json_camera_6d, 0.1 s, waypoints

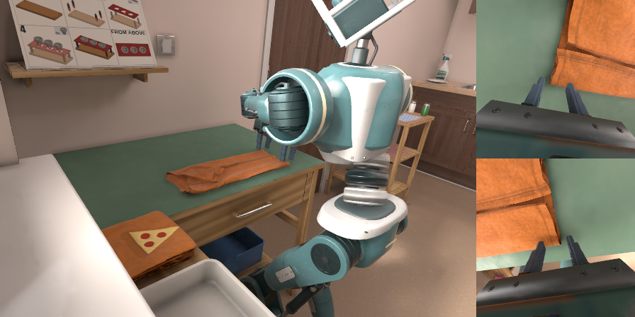R 200 -3 1267, -14 93 34, 77 -12 63, 42. L 110 -56 1370, -15 93 34, -78 10 -62, 42. Base. Camera 516, 7 -92 -39
{"right": {"position": [0.200, -0.003, 1.267], "rotation": [-0.624, -0.348, 0.699, 0.769, -0.116, 0.628], "gripper": 0.042}, "left": {"position": [0.110, -0.056, 1.370], "rotation": [0.615, 0.352, -0.706, -0.775, 0.104, -0.623], "gripper": 0.042}, "base": [0.000, 0.000, 0.000]}

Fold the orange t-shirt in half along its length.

{"right": {"position": [0.199, 0.000, 1.267], "rotation": [-0.624, -0.347, 0.701, 0.771, -0.124, 0.625], "gripper": 0.035}, "left": {"position": [0.110, -0.053, 1.371], "rotation": [0.615, 0.352, -0.706, -0.775, 0.105, -0.623], "gripper": 0.037}, "base": [0.000, 0.000, 0.000]}
